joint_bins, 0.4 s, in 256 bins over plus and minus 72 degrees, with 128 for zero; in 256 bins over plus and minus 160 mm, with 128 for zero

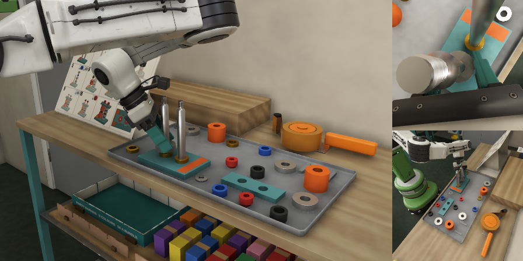R joints 19 97 -110 112 -115 92 136, 753 133 57, 42 -35 -84, -64 -77 0, 50. Torso joints 405. Camera 248 -585 432, 60 71 -37, 76 -64 0

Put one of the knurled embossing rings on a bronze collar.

128 127 127 128 127 128 128 177 128
